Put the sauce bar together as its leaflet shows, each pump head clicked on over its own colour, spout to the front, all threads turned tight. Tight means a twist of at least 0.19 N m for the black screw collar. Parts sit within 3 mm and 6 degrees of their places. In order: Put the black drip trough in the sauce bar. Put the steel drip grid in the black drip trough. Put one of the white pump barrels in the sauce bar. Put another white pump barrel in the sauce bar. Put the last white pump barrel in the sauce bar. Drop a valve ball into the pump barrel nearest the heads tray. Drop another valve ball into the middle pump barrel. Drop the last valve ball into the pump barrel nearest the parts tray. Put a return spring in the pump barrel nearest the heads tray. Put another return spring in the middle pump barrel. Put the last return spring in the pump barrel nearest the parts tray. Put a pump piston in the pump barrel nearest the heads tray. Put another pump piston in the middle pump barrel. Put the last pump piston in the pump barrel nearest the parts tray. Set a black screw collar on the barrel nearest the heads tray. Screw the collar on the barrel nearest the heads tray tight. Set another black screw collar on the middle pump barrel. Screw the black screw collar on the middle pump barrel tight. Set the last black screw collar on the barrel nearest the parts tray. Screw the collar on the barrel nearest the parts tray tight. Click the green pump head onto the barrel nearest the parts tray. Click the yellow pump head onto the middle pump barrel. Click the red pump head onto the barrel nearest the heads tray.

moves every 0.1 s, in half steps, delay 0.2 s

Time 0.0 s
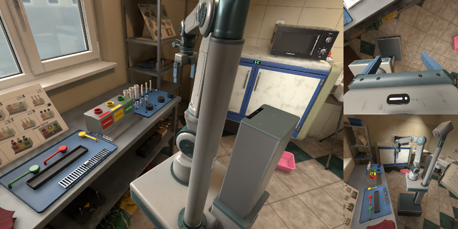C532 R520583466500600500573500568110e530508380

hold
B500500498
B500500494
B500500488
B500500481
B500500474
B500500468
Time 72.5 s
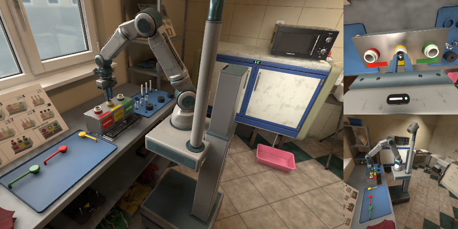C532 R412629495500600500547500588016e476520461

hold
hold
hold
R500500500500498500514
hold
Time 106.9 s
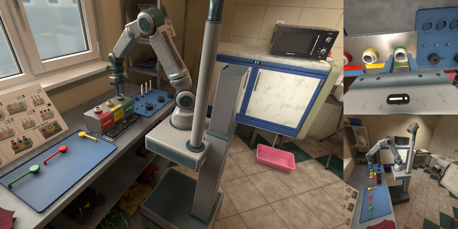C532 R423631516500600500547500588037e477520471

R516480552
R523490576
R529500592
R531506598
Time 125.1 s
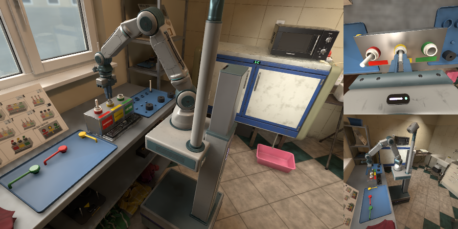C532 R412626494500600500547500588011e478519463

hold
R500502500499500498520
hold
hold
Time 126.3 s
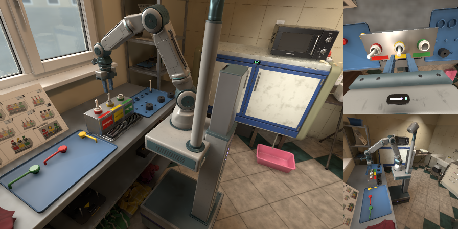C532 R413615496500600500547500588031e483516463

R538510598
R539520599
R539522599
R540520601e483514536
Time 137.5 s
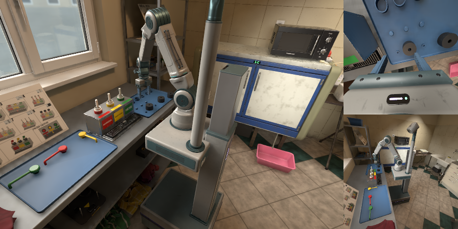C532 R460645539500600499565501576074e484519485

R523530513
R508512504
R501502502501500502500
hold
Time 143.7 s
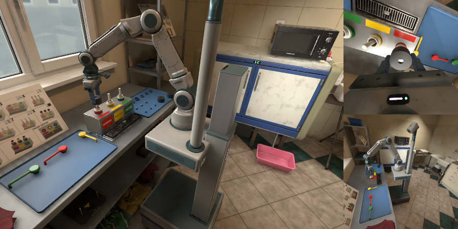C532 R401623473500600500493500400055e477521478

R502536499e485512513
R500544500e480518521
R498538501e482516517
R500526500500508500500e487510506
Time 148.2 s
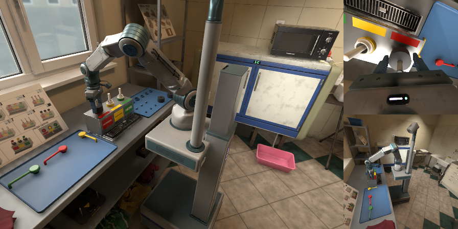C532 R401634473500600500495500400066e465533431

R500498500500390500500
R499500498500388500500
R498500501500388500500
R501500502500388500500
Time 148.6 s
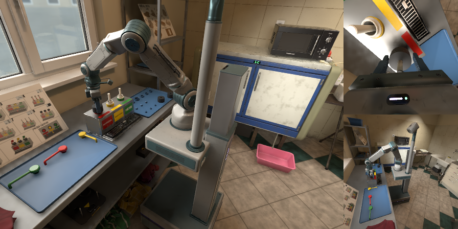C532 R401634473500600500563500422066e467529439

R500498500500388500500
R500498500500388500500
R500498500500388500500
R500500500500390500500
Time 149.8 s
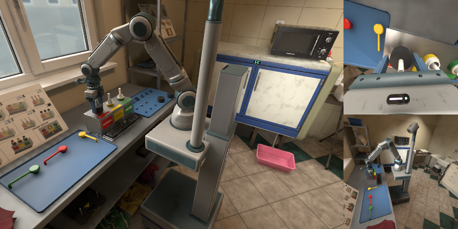C532 R401635473500600500494500600066e470523461

R500500500500388500500e503498522
R500500500500388500500
R500500500500388500500
R501500502501388502500
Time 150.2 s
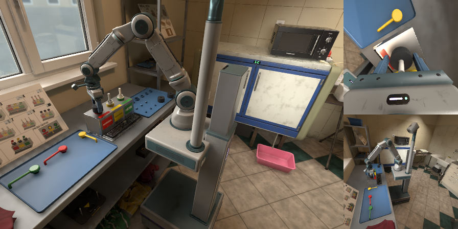C532 R401635473500600500429500571066e471523465

R501500502501388502500
R500498500500388500500
R500498500500390500500
R498500501500390500500
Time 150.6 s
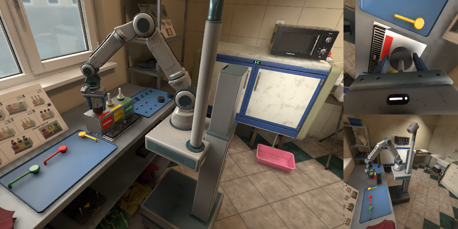C532 R401635473499600501400499494066e471523471

R500500500500388500500e502504525
R500500500500388500500
R500500500500388500500
R501500502500414500500e502508535
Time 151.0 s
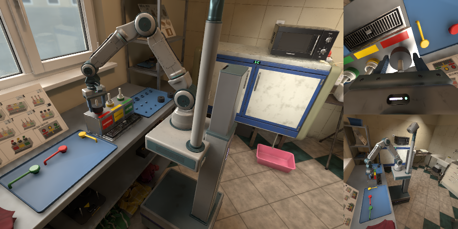C532 R401634473500600500437500422066e472524477

R501500504500458500500
Re501504516
hold
hold
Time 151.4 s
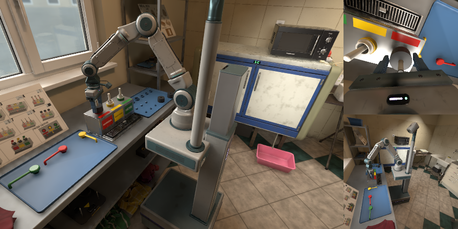C532 R401635473500600500493500400066e472525483

hold
R500500500500500500460
R500500500500500500460
R500500500500500500460
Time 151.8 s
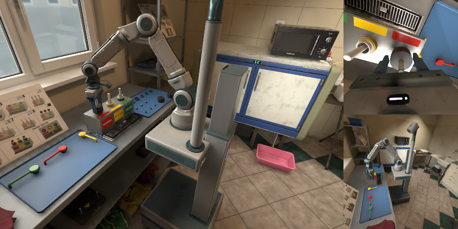C532 R401634473500600500493500400066e472526485

R501500502500500500490
R501500502500526500490
R501500502500570500490
R501500502500600500500
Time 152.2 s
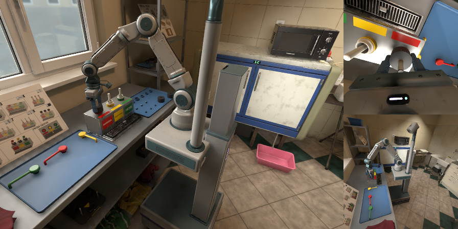C532 R401634473500600500493500400055e472526484

R501500502500612500500
R501500502500614500500
R501500502500612500500
R501500502500612500500
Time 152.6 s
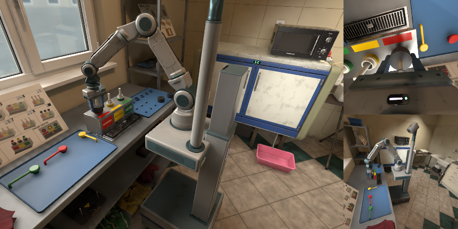C532 R401635473500600500434500425055e472524479

R501500502500612500500
R501500502500612500500
R501502502500612500500
R501502502500612500500
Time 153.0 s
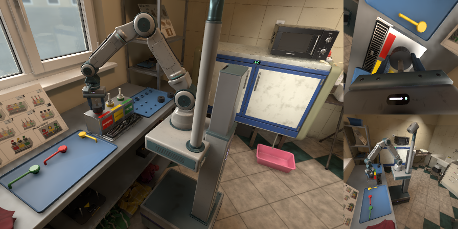C532 R401635473500600501400500499055e471523473

R501502502500612500500e496500466
R501502502500612500500
R501502502500612500500
R501502502500610500500
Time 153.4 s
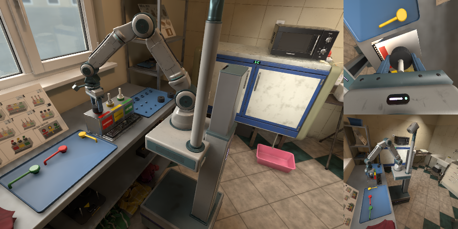C532 R401635473500600500433500574055e471523466

R501502502500610500500
R501502502500612500500
R501502502500612500500
R501502502500612500500
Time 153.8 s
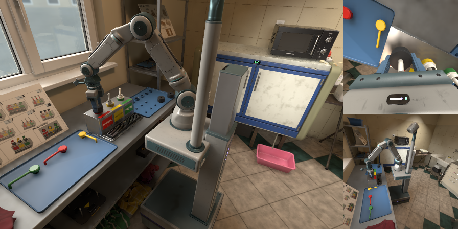C532 R401635473500600500509500600055e470524460

R501502502500612500500
R501502502500612500500e494506463
R500502500500612500500
R500502500500612500500
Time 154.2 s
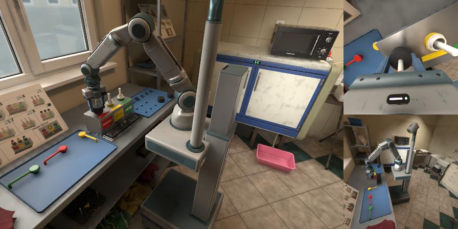C532 R401635473500600500586500551055e469525452

R500502500500612500500
R501502502500612500500
R501502502500612500500
R501502502500612500500
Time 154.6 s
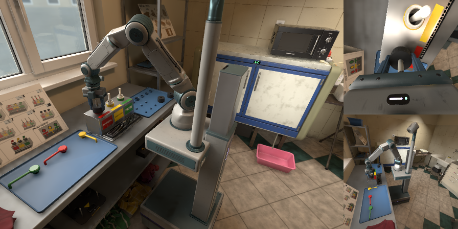C532 R401635473500600500598500480055e468526447

R501502502500610500500
R501502502502610499500e490522454
R501502502502612499500
R500502500500588500500
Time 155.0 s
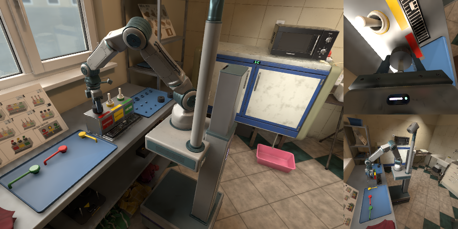C532 R401635473499600500542500409055e466530437

R500502500500542500500
hold
hold
R501502502500500500511
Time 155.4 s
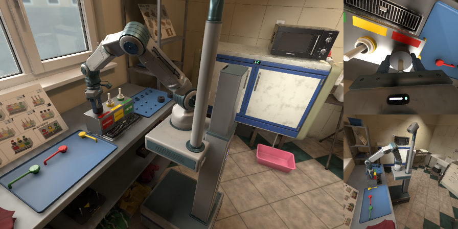C532 R401635473499600500493500400055e465532433

hold
hold
hold
R500500500500492500500
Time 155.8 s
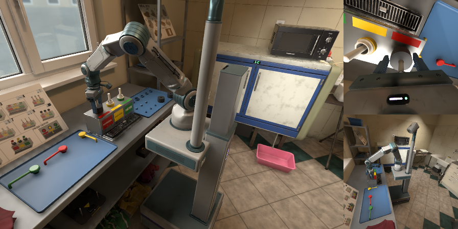C532 R401635474499600500492500400066e465532433

R500500500500454500500
R500500500500412500500
R500498500500392500500
R500498500500388500500
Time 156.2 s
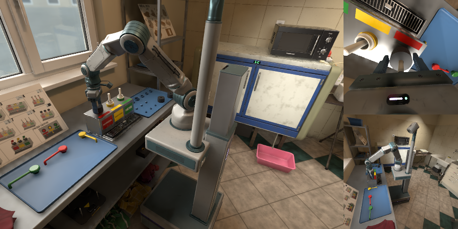C532 R401635473499600500516500401066e466531434

R500498500500388500500
R500500500500388500500
R500500500500388500500
R500500500500388500500
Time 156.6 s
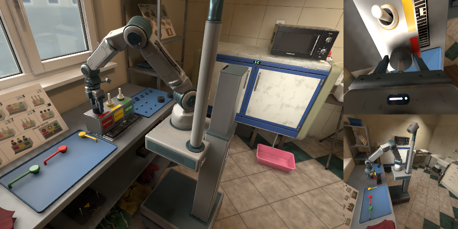C532 R401635474500600500584500446066e467527443

R500498500500388500500
R500498500499388498500
R500500500499390498500e504496527
R501500502500390500500
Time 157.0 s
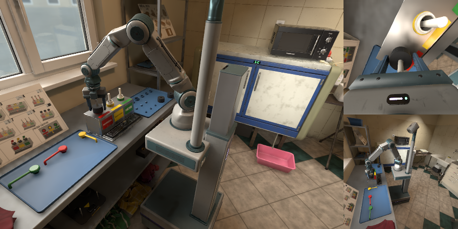C532 R401635473500600500593500536066e469525452

R502500499500388500500
R500500500500388500500
R500500500498388501500
R500500500500388500500
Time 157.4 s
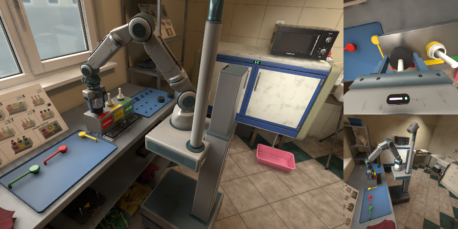C532 R401635473500600500536500593066e469524458

R501498502500390500500
R500500500500390500500
R500500500500388500500
R501500502500388500500e501500523
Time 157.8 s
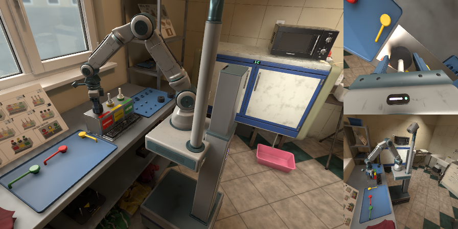C532 R401635473500600500464500593066e470524464

R501500502500388500500
R500500500500388500500
R500500500500388500500
R500500500500390500500
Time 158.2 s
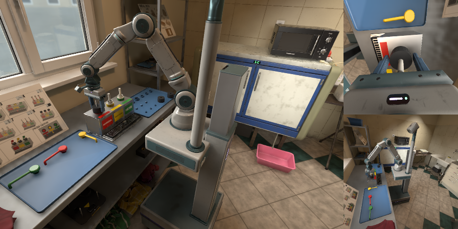C532 R401635473500600500406500535066e471523469

R500500500500390500500
R500498500500388500500
R500498500498388501500
R500500500498388501500
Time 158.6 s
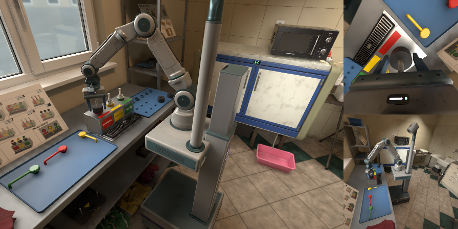C532 R401635473500600501411501455066e471524476

R501502502500388500500e502506528
R501500502500396500500
R500498500500436500500
R498500501500478500500
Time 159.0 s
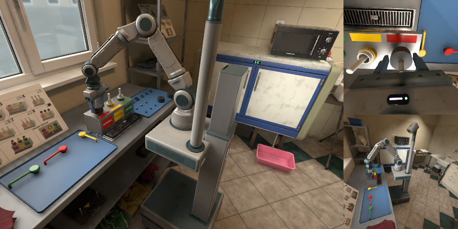C532 R401635473500600500474500403066e472525483

hold
R500500500500500500500
R501500502500500500460
R502500499500500500460
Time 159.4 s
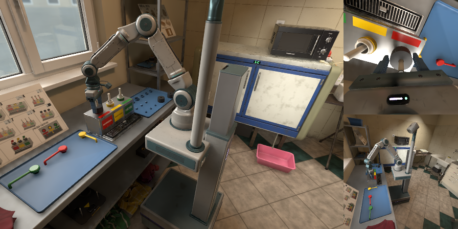C532 R401635473500600500493500400066e472526485

R502500499500500500460
R501500502500500500490
R501500502500508500490
R501500502500546500490
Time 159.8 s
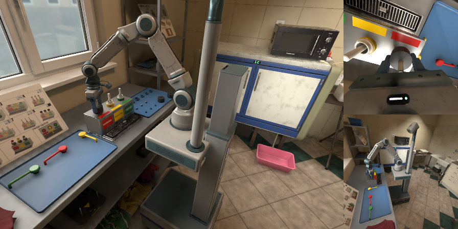C532 R401635473500600500493500400055e472526485

R501500502500588500500
R501500502500610500500
R501500502500614500500
R501500502500612500500
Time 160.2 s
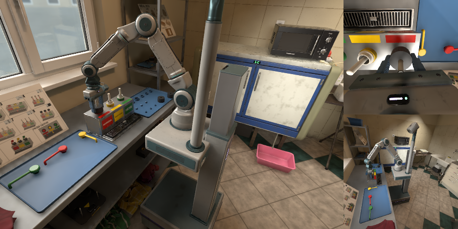C532 R401635473500600500451500413055e472525482

R501500502500612500500
R501500502500612500500
R501502502500612500500
R501502502500612500500
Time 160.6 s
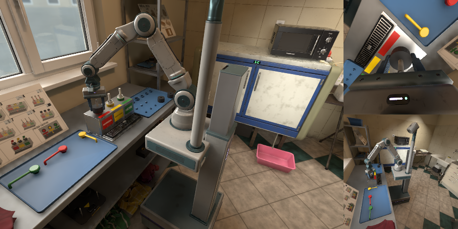C532 R401635473500600500401500489055e471524474

R501502502500610500500e495498465
R501502502499610498500
R501502502499612498500
R501502502499612498500
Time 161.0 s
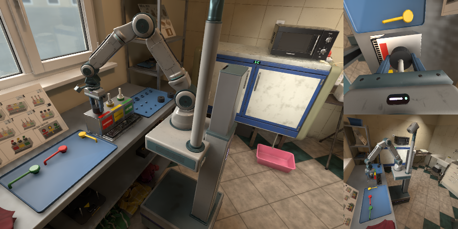C532 R401635473500600500425500566055e470523467

R501502502499612498500
R501502502499612498500
R501502502499612498500
R501502502499612498500
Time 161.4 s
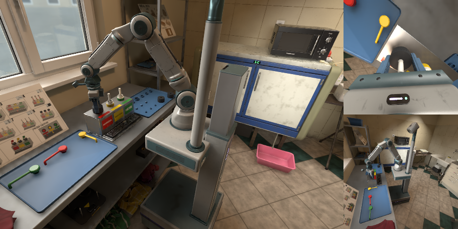C532 R401635473500600500489500599055e470523463

R501502502499612498500
R501502502500612500500
R501502502500612500500e495506465
R501502502500612500500
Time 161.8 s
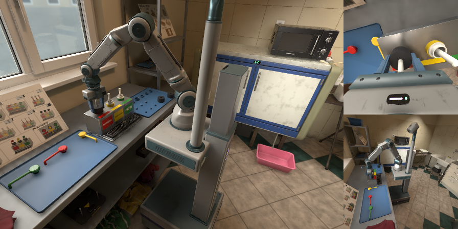C532 R401635473500600500566500575055e469524457

R501502502498612501500
R501502502500612500500
R501502502500610500500
R501502502500610500500
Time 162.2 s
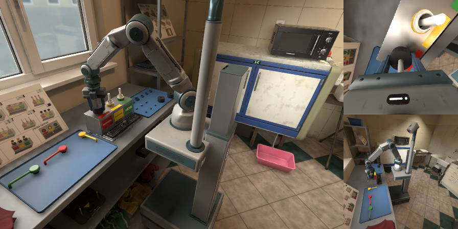C532 R401636473500600500600500501055e468525449

R501502502500612500500e493516458
R501502502500612500500
R501502502500612500500
R501502502502612499500
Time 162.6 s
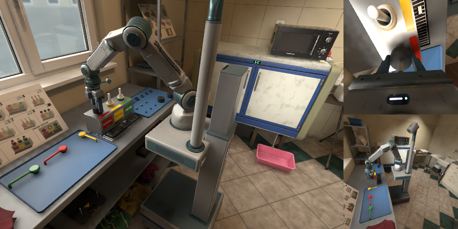C532 R401636473500600500568500426055e467528442

R501502502502606499500
R501502502500580500500
R501502502500550500500
R501502502502524499500
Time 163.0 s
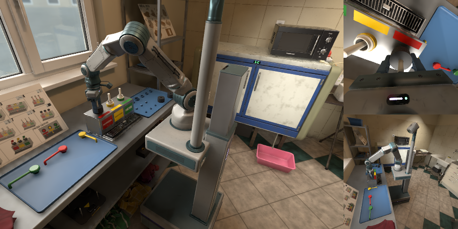C532 R401636473499600500496500400055e465532434

hold
hold
R498502501500506500512
hold
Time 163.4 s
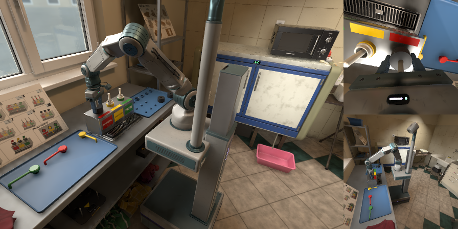C532 R401636473499600500483500402055e465533432

R500502500
hold
R503496501
R501472502
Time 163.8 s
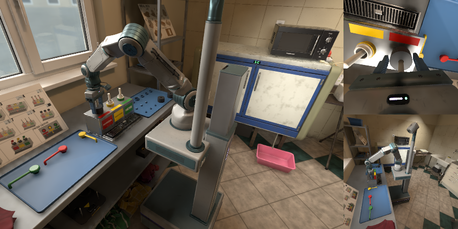C532 R401636473499600500480500402067e465533431

R501444502500500500508
R507416507500494500500
R513400515500488500500
R521400527500482500500
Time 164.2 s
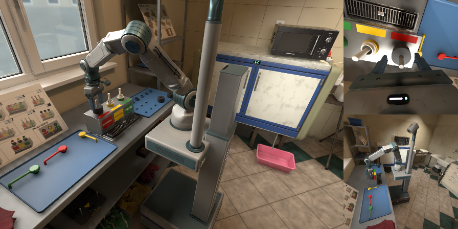C532 R401628474499600500481500402075e467531432

R531414535501472497500
R546442553501456497500e543464538
R560468573500442500500
R568488585500434500500
